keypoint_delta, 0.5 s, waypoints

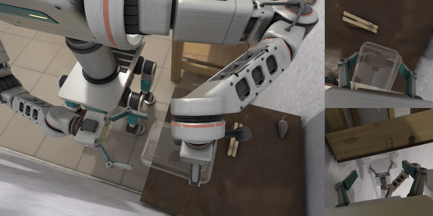R -76 534 146, 97 0 -24, 24 0 97, 144. L 93 531 104, 17 99 -4, -21 0 -98, 126. Camera 1064, -2 90 43, 100 2 0

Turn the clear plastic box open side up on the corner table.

R500500500 L499501496518500509485500502
